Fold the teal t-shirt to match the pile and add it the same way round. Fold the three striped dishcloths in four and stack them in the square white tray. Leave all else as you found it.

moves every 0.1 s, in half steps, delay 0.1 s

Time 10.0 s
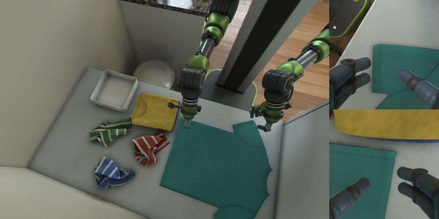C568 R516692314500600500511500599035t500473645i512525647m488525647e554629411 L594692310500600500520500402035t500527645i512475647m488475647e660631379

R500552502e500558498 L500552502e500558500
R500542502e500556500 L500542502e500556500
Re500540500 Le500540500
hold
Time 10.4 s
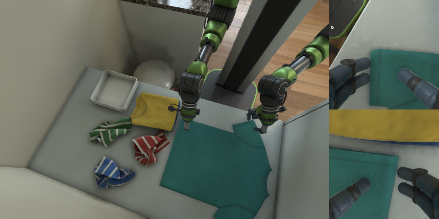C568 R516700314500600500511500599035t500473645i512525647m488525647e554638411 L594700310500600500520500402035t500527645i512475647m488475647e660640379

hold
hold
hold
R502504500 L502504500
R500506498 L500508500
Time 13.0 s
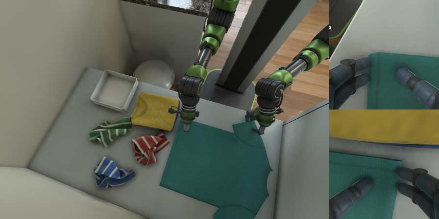C568 R516705314500600499511501599031t500476645i512524646m488524646e554641410 L594705310500600499520499402031t500524645i512476646m488476646e660643379

Rt500512496i500491498m500491498 L502504502t500488497i500509498m500509498
Rt500509498i500492499m500492499 Lt500491497i500508498m500509498
Lt500495499i500505499m500506499
Rt500502501 Lt500500501i500502501m500502501
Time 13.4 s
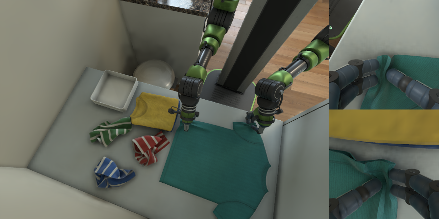C568 R516705314500600500511500599007t500489641i512514644m488514644e554641410 L594705310500600500520500402008t500511641i512486644m488487644e660643379

Rt500500502i500499501m500499501 Li500500501
Rt500498502i500501501m500501501 Lt500502502i500499501m500499501
Rt500499501i500500501m500500501 Lt500501501i500500501m500500501
Rt500499501 Lt500498500i500502500m500502500
Rt500500501m500499500 Lt500496499i500504499m500504499
Rt500505499i500495499m500495499 Lt500490497i500509497m500509497
Rt500510496i500491497m500491497 Lt500487495i500512496m500511496
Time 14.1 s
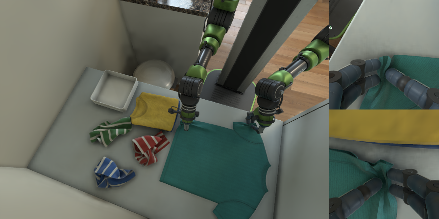C568 R516705314500600500511500599007t500489643i512513645m488513645e554641410 L594705310500600500520500402005t500510642i512488645m488488645e660643379

Rt500519490i500484493m500484493 Lt500481489i500518492m500517492
Rt500521487i500482492m500481491 Lt500480488i500518492m500518492
Lt500480488i500518492
Rt500520488 Lm500517492
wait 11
R502496506 L502496506
R503494510 L505494512
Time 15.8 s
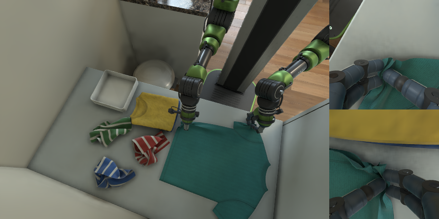C568 R516705314500600500511500599000t500493642i512507644m488508644e554641410 L594705310500600500520500402000t500507641i512491644m488492644e660643379

R507488522 L507488522
R510482529t500520488 L510484529
R514482539 L514482539
R515484543 L517484545
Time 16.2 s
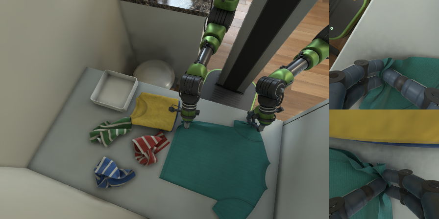C568 R517704316500600500511500599000t500494641i512507644m488507644e555642413 L595704312500600500520500402000t500507641i512491644m488492644e661643380

R517490547i500484492 L517488547
R517492547 L517494549
R517494549 L517496547
R517496549 L517498549
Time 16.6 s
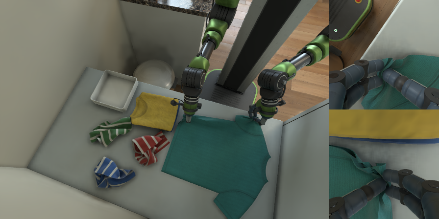C568 R519702323500600500511500599000t500494641i512507644m488507644e558643419 L597702319500600500520500402000t500507641i512491644m488492644e666643383

R517496549 L517496549
R517498551 L517496551
R517498551 L517496551
R517498551 L517498551
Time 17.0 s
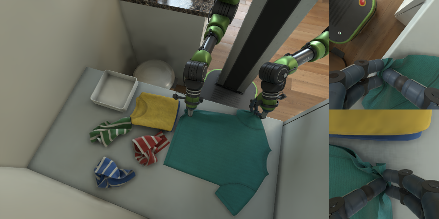C568 R522701330500600500511500599000t500494641i512507644m488507644e561643426 L600702326500600500520500402000t500507641i512491644m488492644e671642386

R517498551 L517498551
R517498553 L519498551
R517498553 L519498551
R519498553 L519500553
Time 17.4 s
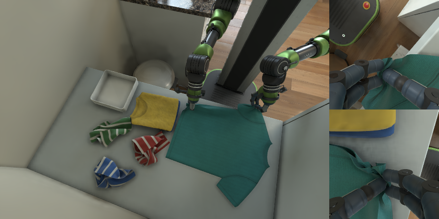C568 R524701338500600499511501599000t500494641i512507644m488507644e564643433 L602701334500600500520500402000t500507641i512491644m488492644e677641387

R517498551 L517500551
R517498549 L517500549i500517492m500517492
R514500541 L512498539
R512500529 L510498529
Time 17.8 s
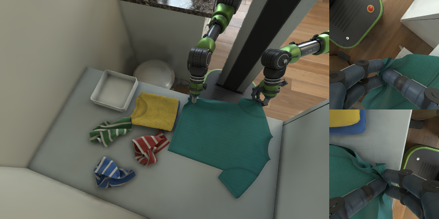C568 R527701346500600500511500599000t500494641i512507644m488507644e568642440 L605701342500600500520500402000t500507641i512491644m488492644e683640387

L507500518t500480488
R502500508
L502500504
Li500518491
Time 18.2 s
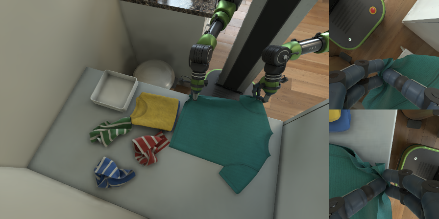C568 R528701349500600500511500599000t500494641i512507644m488507644e570641443 L606701345500600500520500402000t500507641i512492644m488492644e685640387

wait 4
R500498502 L500494500
R500496502 L500490500500502500500
R500494500502500500500 L500480496502504500500
R500492498504500500500 L498472494504506500500
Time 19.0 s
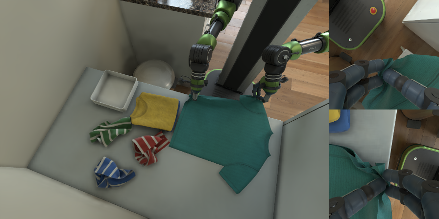C568 R528701350500600500511500599000t500494641i512507644m488507644e570641443 L606701345500600500520500402000t500507641i512492644m488492644e685640387

R500488496506500500500 L495462488506508500500
R500486496508500500500 L493456482506510500500
R498486494508500500500 L491450475508512500500
R498486492510500499500 L490450469508514500500
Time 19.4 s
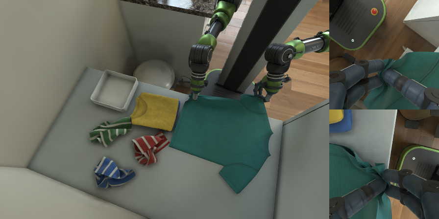C568 R528700349500600502511498599000t500494641i512507644m488507644e569641442 L606696344501600503516503401000t500507641i512492644m488492644e684640388

R497486488510502499500 L488450463508516500500
R495488488510502499500 L485454457508516500500
R495488488510502499500 L483456451508514500500
R495490486508500500500 L483462449510514499500
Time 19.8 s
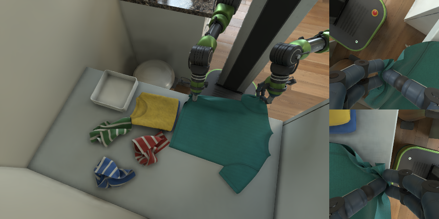C568 R527698348501600508512492599000t500494641i512507644m488507644e567642438 L604688339501600507509507401000t500507641i512492644m488493644e679641388

R495490484508500500500 L481464445508514500500
R495492482508500500500 L481470441508516500500
R495492482510502497500 L478474437508516500500
R495494482510502497500 L478480435508514500500
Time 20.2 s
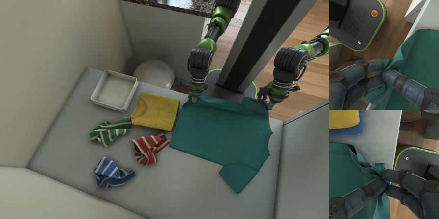C568 R526696345501599512512488599000t500494641i512507644m488507644e565643434 L601683330502599512501512401000t500507641i512492644m488493644e671642386

R493494482510502497500 L476484433508514500500
R493496482510500499500 L476488431508514500500
R493498482508500500500 L476494431508514500500
R493498482508500500500 L476498431508514500500
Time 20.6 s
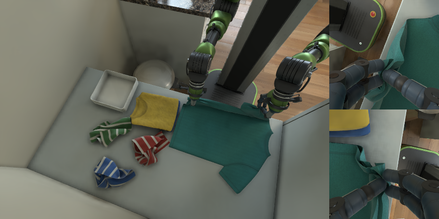C568 R525696342503598517513482598000t500494641i512507644m488507644e562643428 L597680320504598517493517402000t500507641i512492644m488493644e662643380

R493500480508500500500 L476504433508514500500
R493502480510500499500 L476510433508516500500
R495504480510500499500 L478516435508516500500
R495504482510502499500 L478520437508516500500
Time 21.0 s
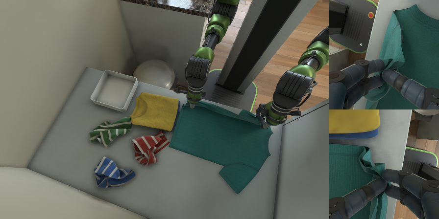C568 R524696339503598522512478597000t500494641i512507644m488507644e560643423 L593681309506597522486522404000t500507641i512492644m488493644e653642372

R495506484508502500500 L480524439508514500500
R495506486508502498500 L481528443508514500500
R495508486508500498500 L481532447508514500500
R495508486508500500500 L481536451508514500500
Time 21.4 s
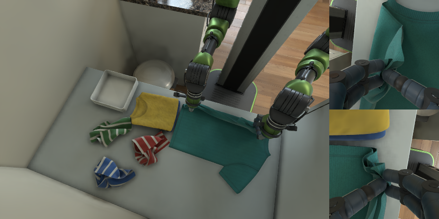C568 R523697337504596527513473595000t500494641i512507644m488507644e558642418 L590684300508596526478527406000t500506641i512492644m488493644e647640364

R495510488510500499500 L483542455508514500500
R497510490510502499500 L486546461508514500500
R497512490508502500500 L490548467508514500500
R498512492508502500500 L490548473508514500500t500480489
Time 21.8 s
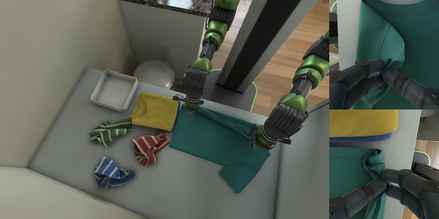C568 R522699335504595532513468594000t500494641i512507644m488507644e556642413 L587691292511595530471532410000t500506641i512492644m488493644e642638357

R498512494506500500500 L493544480506512500500
R500508496506500500500 L495538486506510500500
R500506500 L498530492504508502500m500517491
R502504500504500500500 L500522496t500480488
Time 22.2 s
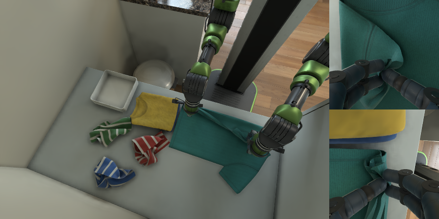C568 R522701333505593535513464592000t500494641i512507644m488507644e555641410 L585698288514593533466536413000t500506641i512492644m488492644e639636352

L500512498
L500504500500502500500
R500500502 L500500500
hold
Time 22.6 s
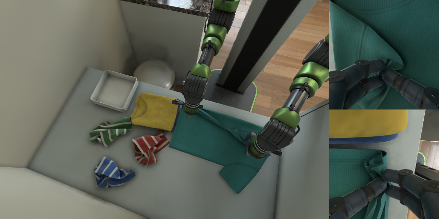C568 R522701333505593537513463592000t500494641i512507644m488507644e554641409 L585701288514593534463537415000t500506641i512492644m488492644e638635351

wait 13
R500498500498500500500t500517491i500487494m500486494
R500498498496500500500t500502498i500500499m500500499
R500498496494500500500t500481503i500517502m500517502
R500496494492500500500t500473504i500524502m500524502
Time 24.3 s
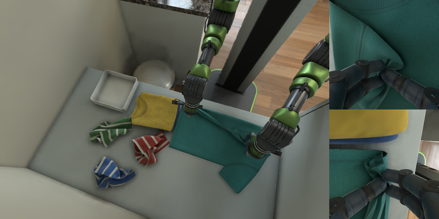C568 R522701333505593536513463592000t500494641i512507644m488508644e554641409 L585701288515593534463537415000t500506641i512492644m488492644e638635351

R498496494490500501500t500473504i500524503m500523502
R498496492488500503500t500486502i500513501m500513501
R498496492488500503500t500496500m500505500
R498496492488500503500i500501500m500501500
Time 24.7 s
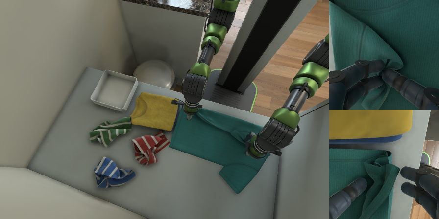C568 R521701332505595532514468594047t500467646i512531647m488531646e555641410 L585701288515593534463537415000t500506641i512492644m488492644e638635351

R498496492488500501500
R498498492488500501500
R498498492488500501500
R498496492488500503500
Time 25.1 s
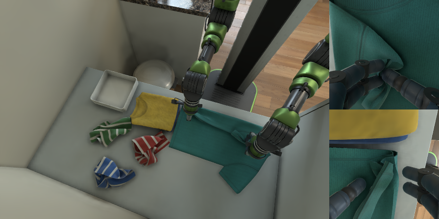C568 R521701330504596526514474595048t500467645i512532647m488532646e555642412 L585701288515593534463537415000t500506641i512492644m488492644e638635351

R498496492488500503500
R500496492490500503500
R500498494490500501500
R500498496
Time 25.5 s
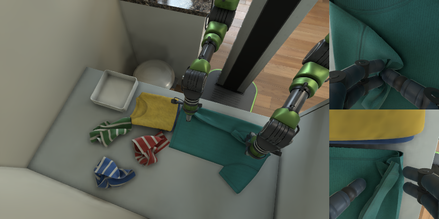C568 R520700329503598520514480597048t500467645i512532647m488532646e556642414 L585701288515593534463537415000t500506641i512492644m488492644e638635351

R500498498
hold
hold
hold
R498500504496502502500t500502500i500498500m500499500
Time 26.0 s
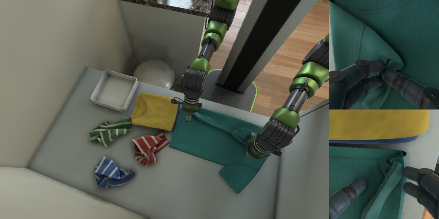C568 R520700328503598517514482597048t500467645i512532647m488532646e556642415 L585701288515593534463537415000t500506641i512492644m488492644e638635351

R494500508494502502500t500509498i500493499m500493499
R493502510492504502500t500504500i500495500m500495500
R491502513492504502500t500504500i500495500m500496500
R491502513492504500500t500499501i500500501m500500501
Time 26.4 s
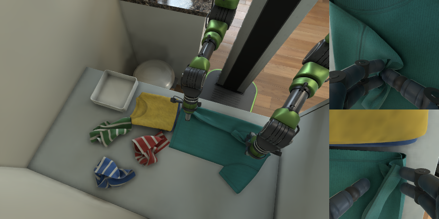C568 R519701328502599514515485598038t500473645i512527646m488528646e557642416 L585701288515593534463537415000t500506641i512492644m488492644e638635351

R491502513492504500500t500507499i500495499m500495499
R495500510t500502500i500497500m500497500
R499500510t500504500i500495500m500496500
Rt500503501i500496501m500496501
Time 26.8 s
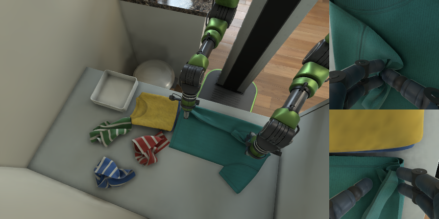C568 R518701330502599511517489598031t500476645i512524646m488524646e558642419 L585701288515593534463537415000t500506641i512492644m488492644e638635351

R502498508i500496501
R502498508t500504500i500495500m500495500
R504498508t500505500i500494500m500495500
R502500508m500495500
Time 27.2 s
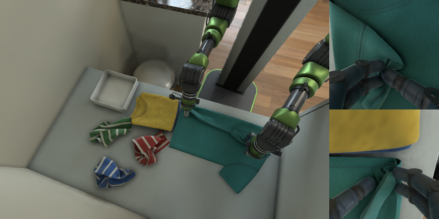C568 R518701331502599511517489598022t500480645i512519647m488520647e558643420 L585701288515593534463537415000t500506641i512492644m488492644e638635351

R502500506t500502499i500497499m500497499
R502498506t500513495i500489496m500489496
R502498504t500521490i500482492m500483493
Rt500525487i500480491m500480492
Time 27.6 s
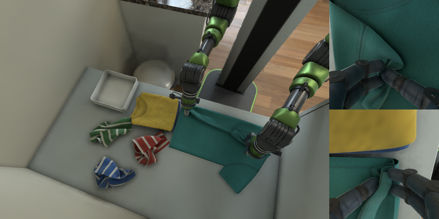C568 R518701332502599511517489598004t500489643i512510645m488512644e558643421 L585701288515593534463537415000t500506641i512492644m488492644e638635351

Rt500518490i500484493m500484493
hold
Rt500517491i500485493
Ri500484492m500485493
Rt500518490
hold
Ri500484492
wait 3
R502496502 L502496504
R502494504 L502492506498498502500
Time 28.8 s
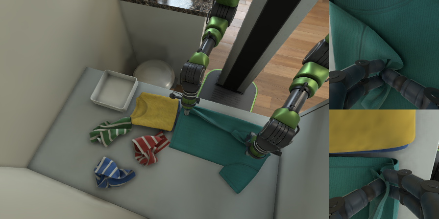C568 R518701332502599511517489598000t500495641i512506644m488507643e558643421 L585701288515593534463537415000t500506641i512492644m488492644e638635351

R502490506 L505484510496496502500
R502486508 L507476514494496502500
R503482510 L509468520492494502500
R503480512 L509464525492494502500
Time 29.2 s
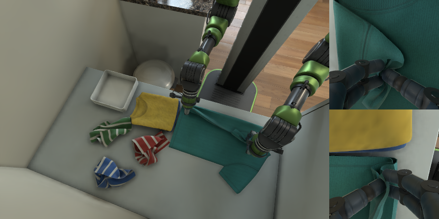C568 R518700332502599510517489598000t500495641i512506644m488507643e559643421 L586699289513594532464535413000t500506641i512492644m488492644e639636352

R503478514 L512462529490492505500
R503480514 L512464533490492505500
R503482516 L514466537490492505500
R505482516 L514468539488492503500
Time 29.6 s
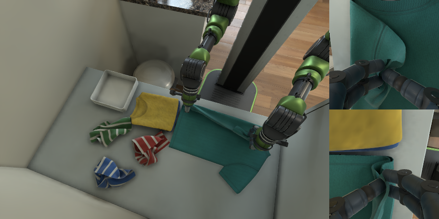C568 R519697334502599510517489598000t500495641i512506644m488507643e559643423 L587693293510595528467530410000t500506641i512492644m488492644e643638358

R507484520498500500500 L515468543488490503500
R507486522496500502500 L515470547486488503500
R509488525 L519470551486488505500
R509488525494500502500 L521472555484488505500
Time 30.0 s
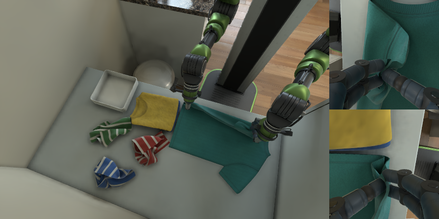C568 R519695337502600509518490598000t500495641i512506644m488507643e561643426 L589689299507597522472523407000t500506641i512492644m488492644e648641365

R510488527 L521474559484488505500
R510490527494500500500 L522478561484486503500
R510492529 L522482561484486503500
R510494529494500500500 L521488559484486503500
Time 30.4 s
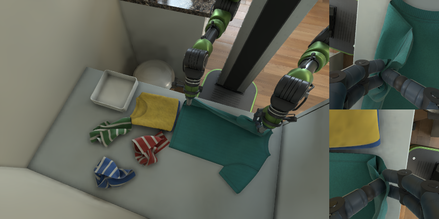C568 R521693341501600507518493598000t500495641i512506644m488507643e563643430 L592685308503599514478514404000t500506641i512492644m488492644e655643374

R510496529494500500500 L521494557484488503500
R510500529492500502500 L521498557484488503500
R510502529492500502500 L521504555484490503500
R512504529490500503500 L519506555484490503500
